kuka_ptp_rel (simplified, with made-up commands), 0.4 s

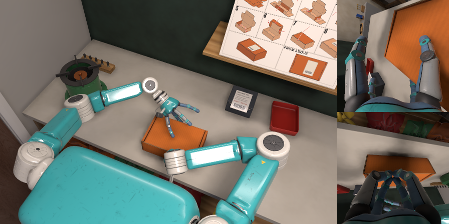R joints 87 37 -84 141 53 -88 69, 326 -61 963, 47 17 -87, 47 78 41, 5, tips 0 -9 123, 9 0 123, 0 9 123, -9 0 123. L joints 64 27 -53 71 114 -62 3, 499 -34 966, -18 -83 -53, -86 39 -33, 126, tips 0 74 123, 73 0 123, 0 -73 123, -73 0 123. Torso joints 455. Base. Camera -163 -227 1945, 56 23 -80, 39 -92 1

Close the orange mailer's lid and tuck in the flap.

R: PTP_REL {A1 -0.49, A2 5.14, A3 2.45, A4 -0.63, A5 -0.19, A6 2.90, A7 -0.64}
R: GRIP(14.8)
R: SET_thumb({thumb_x 0.0, thumb_y -8.0, thumb_z 0.0})
R: SET_index({index_x 10.0, index_y 0.0, index_z 0.3})
R: SET_middle({middle_x 0.0, middle_y 8.7, middle_z 0.3})
R: SET_ring({ring_x -7.8, ring_y 0.0, ring_z 0.3})
L: PTP_REL {A1 2.24, A2 1.47, A3 -0.57, A4 1.15, A5 1.59, A6 0.09, A7 2.19}
L: GRIP(124.0)
L: SET_thumb({thumb_x 0.0, thumb_y -4.2, thumb_z -0.9})
L: SET_index({index_x -4.8, index_y 0.0, index_z 0.4})
L: SET_middle({middle_x 0.0, middle_y 4.7, middle_z 0.4})
L: SET_ring({ring_x 4.9, ring_y 0.0, ring_z -0.1})
SET_torso({t1 1.0})
